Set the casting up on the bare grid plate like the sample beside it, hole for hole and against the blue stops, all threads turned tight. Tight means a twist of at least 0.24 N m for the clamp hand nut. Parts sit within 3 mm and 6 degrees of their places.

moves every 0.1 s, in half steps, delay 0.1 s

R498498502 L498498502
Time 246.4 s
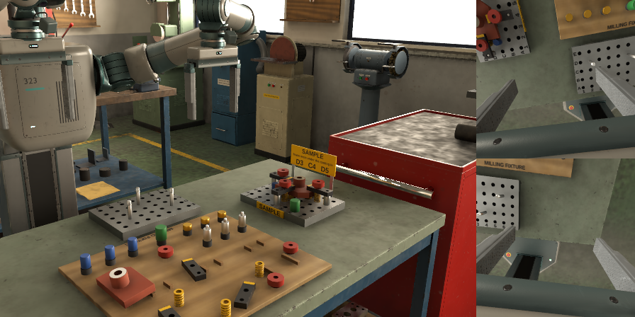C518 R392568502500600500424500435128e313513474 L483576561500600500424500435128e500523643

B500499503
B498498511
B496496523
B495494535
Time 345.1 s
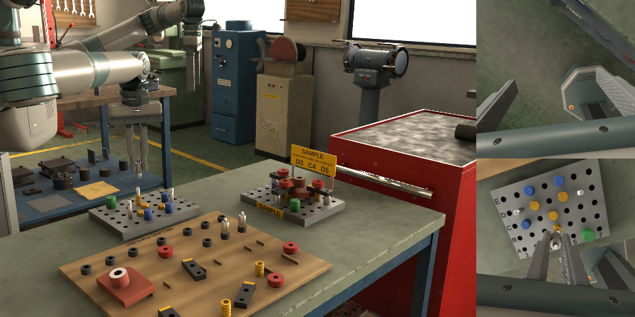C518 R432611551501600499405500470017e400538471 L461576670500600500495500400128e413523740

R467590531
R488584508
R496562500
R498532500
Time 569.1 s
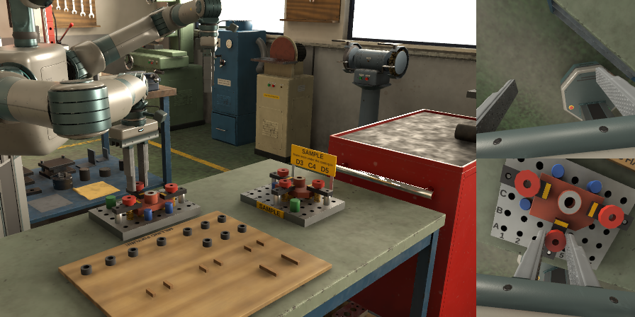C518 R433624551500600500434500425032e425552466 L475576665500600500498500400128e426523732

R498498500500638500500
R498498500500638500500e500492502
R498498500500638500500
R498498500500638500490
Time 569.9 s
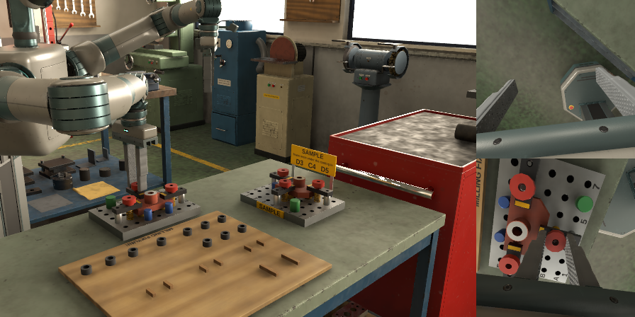C518 R432624551500600500431500573031e425550467 L475576664500600500498500400128e426523732

R500498500500638500500
R500498500500638500500
R500498500500638500500e500496500
R500498498500638500500
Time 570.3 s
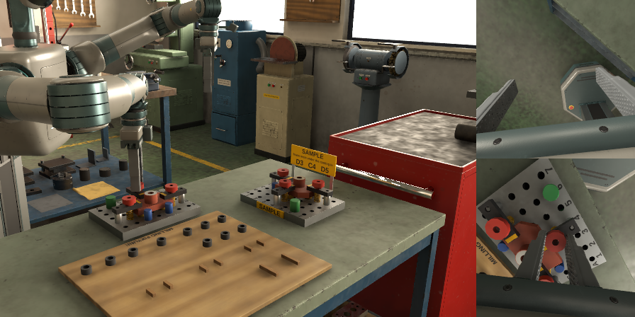C518 R432624551500600500507500600031e425549467 L475576665500600500498500400128e426523732

R500498498500638500500
R500498498500638500500e498494500
R500498498500632500500
R500498498500592500500
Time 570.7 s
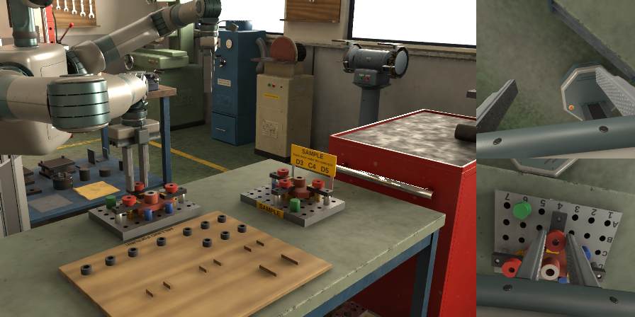C518 R432624551500600500579500562031e425549467 L475576665500600500498500400128e426523732

R500498498500548500500
hold
hold
hold
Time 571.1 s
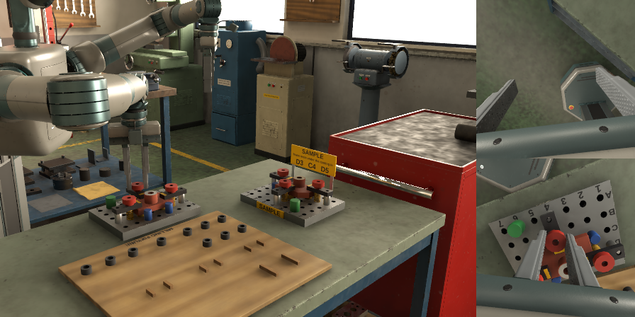C518 R432624551500600500597500525031e425548467 L475576665500600500498500400128e426523732

R500498498500500500511
hold
R498498498
hold
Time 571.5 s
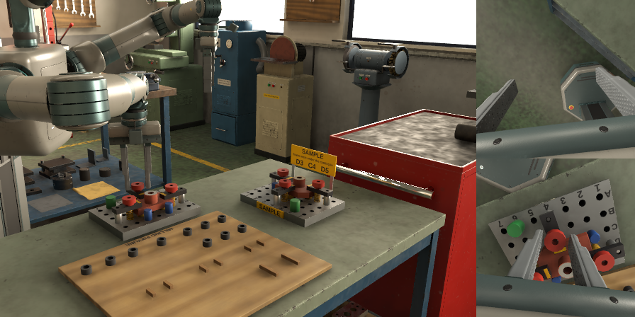C518 R433624551500600500597500525042e425548467 L475576664500600500498500400128e426523732

R496498500500492500500
R498500500500454500500
R498500500500410500500e502502502
R498500498500376500500
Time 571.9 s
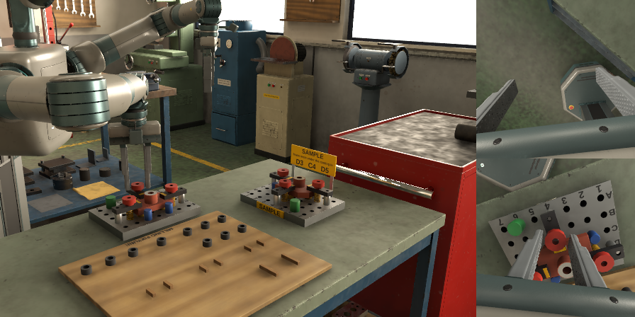C518 R432624551500600500595500532042e425548467 L475576664500600500498500400128e426523732

R498498500500364500500
R498498500500362498500e502506502
R498498500500362498500
R498498500500362500500e502502502
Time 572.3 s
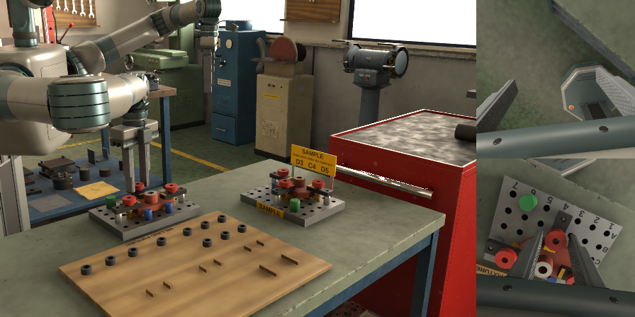C518 R433624551499600500546500589042e425549467 L475576664500600500498500400128e426523732

R498498500500362500500
R498498500500362500500e500500498
R498498500502362500500
R498498500500362500500
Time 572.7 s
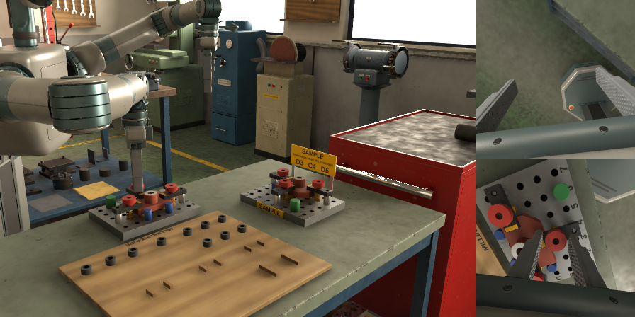C518 R432624551500600500465500594042e426550467 L475576665500600500498500400128e425523732

R498498500500362500500e502506502
R498500500500362500500
R498500500500362500500
R498500498500362500500e498504496
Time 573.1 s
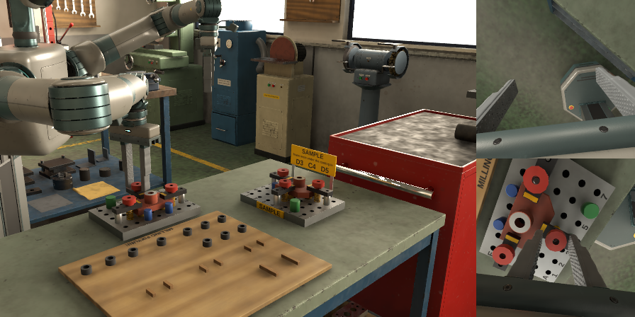C518 R432624551500600500407500537042e426550467 L475576664500600500498500400128e426523732

R498498498500362500500
R498498500500362500500
R498498500500362500500e500504498
R498498500500362500500
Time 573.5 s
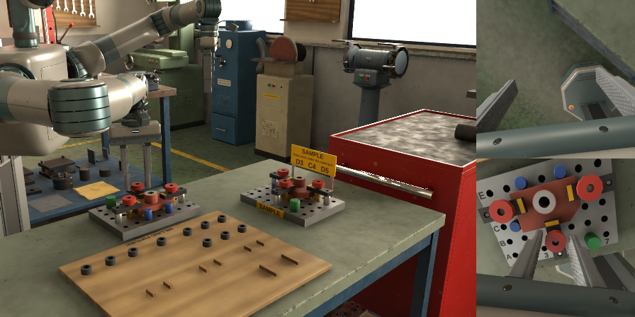C518 R432624551500600500410500456042e425551467 L475576664500600500498500400128e425523732

R498498500500362500500
R498498500500362500500e500506498
R498500500500362500500
R498500500500362500500
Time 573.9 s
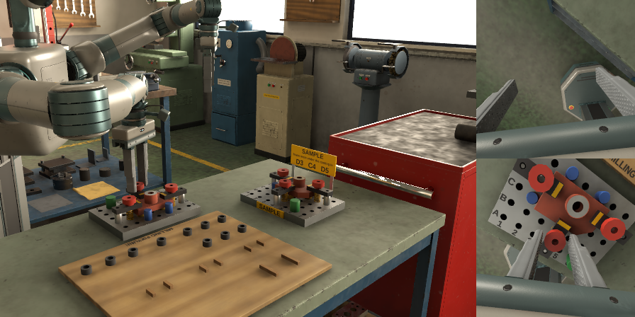C518 R432624551500600500472500404042e425552466 L475576664500600500498500400128e426523732

R498500500500362500500e500504498
R498498500500362500500
R498498500500362500500
R498498500500362500500e502506502
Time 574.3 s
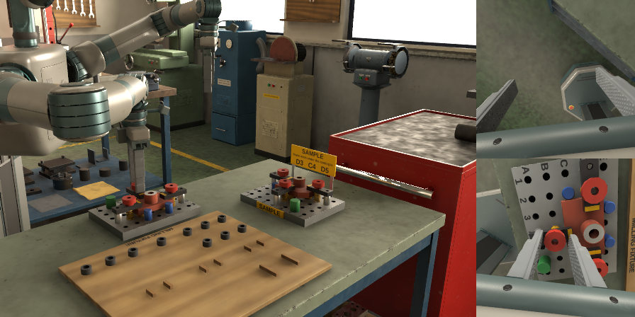C518 R433624551500600500552500414042e425553466 L475576664500600500498500400128e425523732

R498498500500370500500
R498498500500408498500
R498498500500452498500
hold
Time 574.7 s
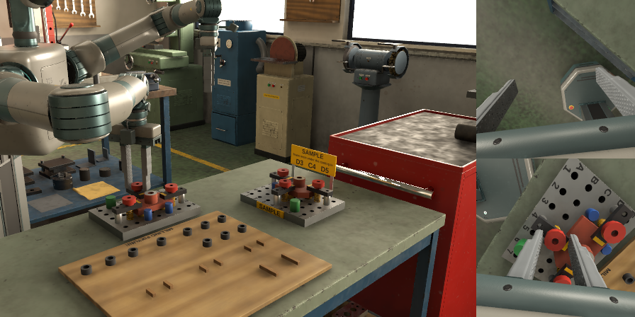C518 R432624551500600500596500474042e425554466 L475576664500600500498500400128e426523732

R498498500500498500481
hold
hold
hold
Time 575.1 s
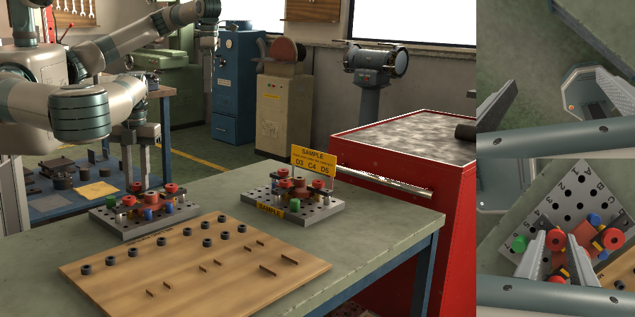C518 R432624551500600500598500480033e425554466 L475576664500600500498500400128e426523732

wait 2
R498500500500546500500e500494500
R498500500500592500500
R498500500500628500500
R500500500500636500500e500500498
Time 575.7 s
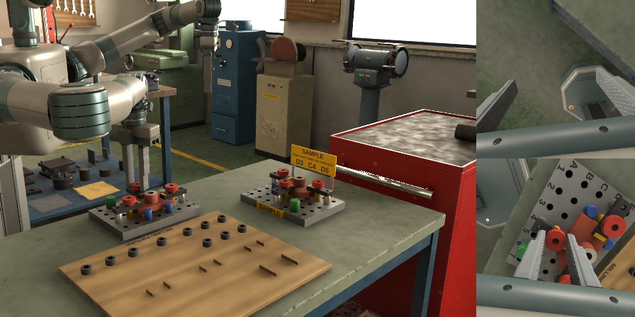C518 R432624551500600500587500450033e425553466 L475576664500600500498500400128e426523732

R500500500500638500500
R500500500500638500500e500496498
R500500500500638500500
R500500500500638500500e500492498
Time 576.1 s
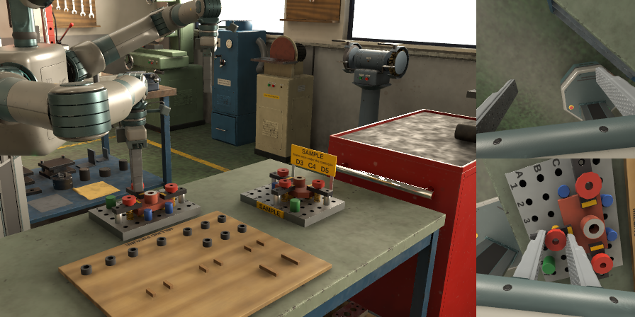C518 R432624551500600500522500402033e425553466 L475576665500600500498500400128e426523732

R500500498500638500500
R500500498500638500500
R500500498500640500500e500496502
R500500498500640500500
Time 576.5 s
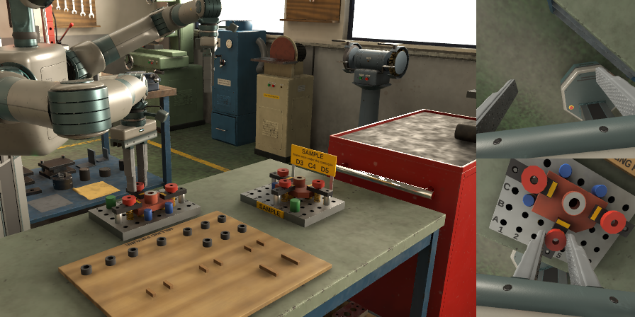C518 R432624551500600500443500418033e426552467 L475576665500600500498500400128e426523732

R500500498500638500500
R500500498500638500500e500496502
R500500498500638500500
R498500498500638500500
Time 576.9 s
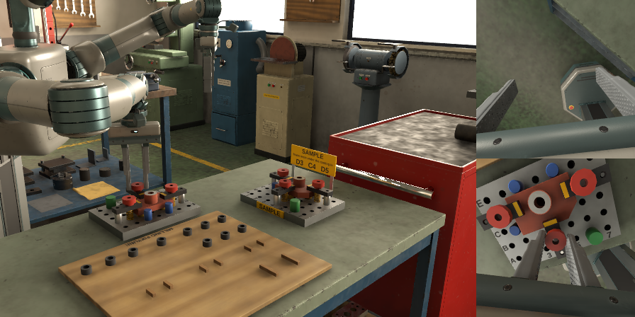C518 R432624551500600500401500488033e426551467 L475576665500600500498500400128e426523732

R498500498500638500500e500496502
R498500498500638500500
R498500498500640500500
R498500498500640500500e500498500
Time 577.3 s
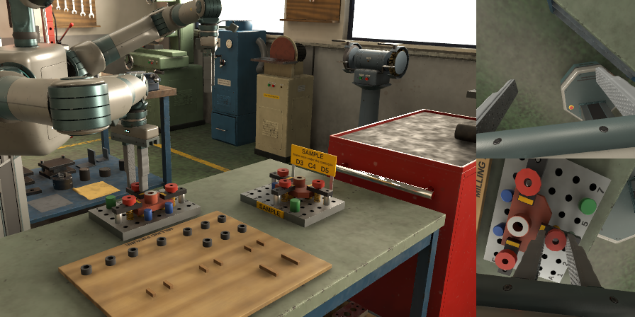C518 R432624551500600500424500565033e425550467 L475576665500600500498500400128e426523732

R498500498500638500500
R498500498500638500500
R498500498500638500500e500494502
R498500498500638500500
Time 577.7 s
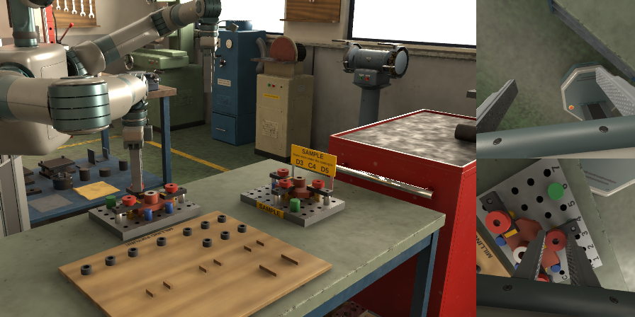C518 R433624551500600500497500600033e425550467 L475576665500600500498500400128e426523732

R498500498500638500500
R498500500500638500500e502498502
R498500500500638500500
R498500500500630500500
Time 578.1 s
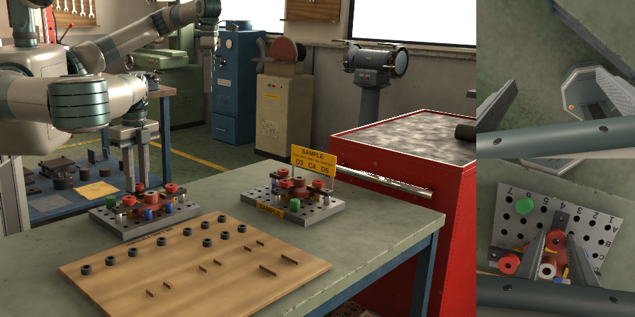C518 R432624551500600500572500570033e425549467 L475576664500600500498500400128e426523732

R498500500500592500500
R498500500500548500500
hold
hold
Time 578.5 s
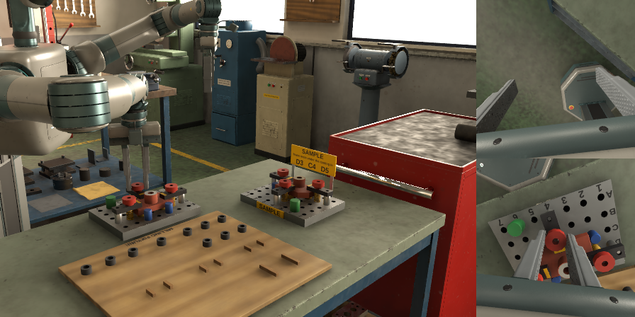C518 R432624551500600500597500526033e425549467 L475576664500600500498500400128e426523732

hold
R498500500500500500510
R498500500500500500508e500496500
Re500496500
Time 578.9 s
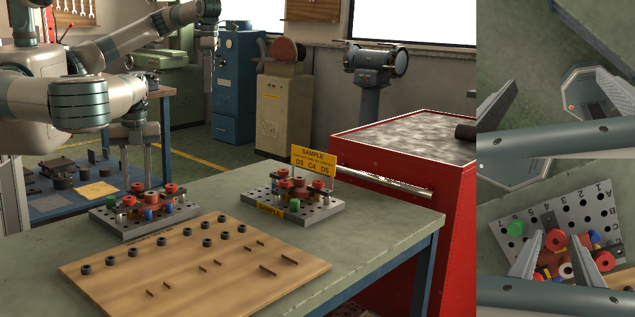C518 R432624551500600500597500525043e425549467 L475576664500600500498500400128e426523732

hold
R498498500500492500500
R498498500500456500500
R498498500500412500500e500502498
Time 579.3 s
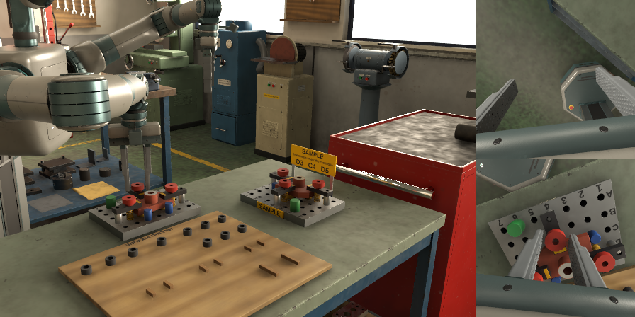C518 R432624551500600500596500528041e425548467 L475576664500600500498500400128e425523732

R498498500500380500500
R498498500500370500500
R498498500500368500500e500504496
R498498500500366500500
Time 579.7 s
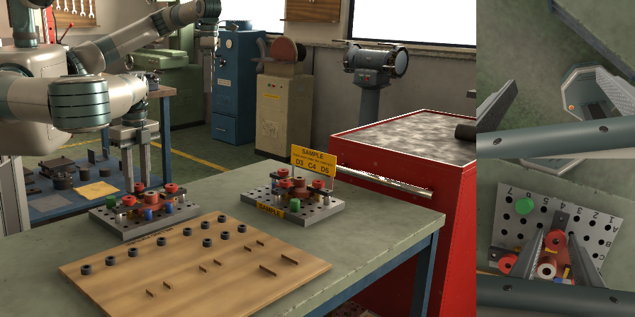C518 R432624551500600500557500582041e425549467 L475576664500600500498500400128e425523732

R498498500500366500500
R498498500500366500500e500504496
R498500500500366500500
R498498500500366500500
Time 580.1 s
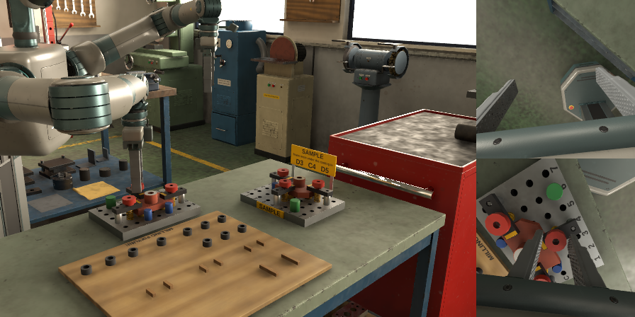C518 R432624551500600500480500598041e426550467 L475576664500600500498500400128e426523732

R498498500500366500500e500506496
R498498500502366500500
R498500498500366500500e498500496
R498500500500366500500
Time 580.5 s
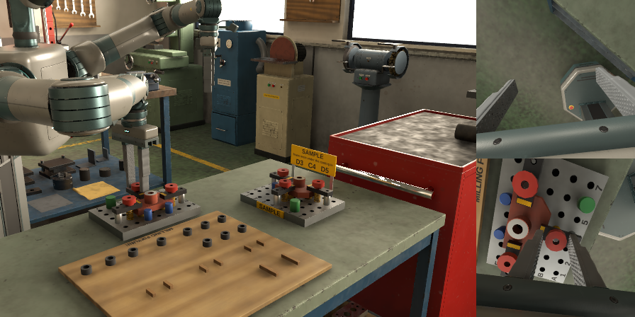C518 R432624551500600500415500553041e426551467 L475576664500600500498500400128e425523732

R498498500500366500500
R498498500500366500500e500508498
R498498500500366500500
R498498500500366500500e500500498
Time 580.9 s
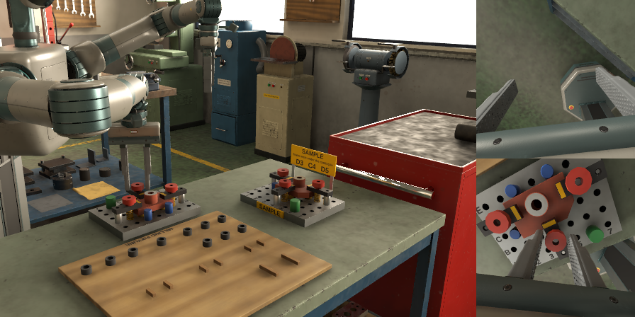C518 R432624551500600500403500475041e425551467 L475576664500600500498500400128e425523732

R498498500500366500500
R498498500500366500500
R498500500500366500500e500504498
R498500500500366500500
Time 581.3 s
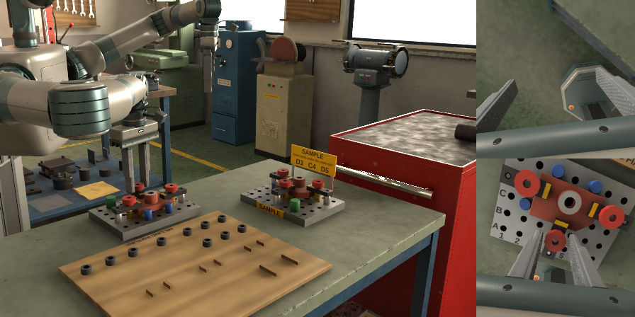C518 R432624551500600500451500413041e425552466 L475576664500600500498500400128e425523732

R498498500500366500500
R498498500500366500500e502506502
R498498500500366500500
R498500500500374500500
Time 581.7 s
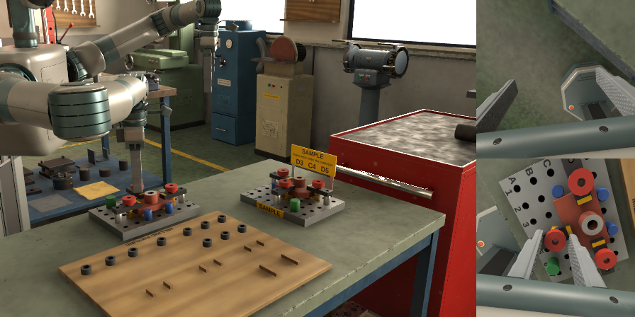C518 R432624551500600500529500404041e425553466 L475576664500600500498500400128e425523732

R498500500500410500500e500500498
hold
hold
R498498500500498498482
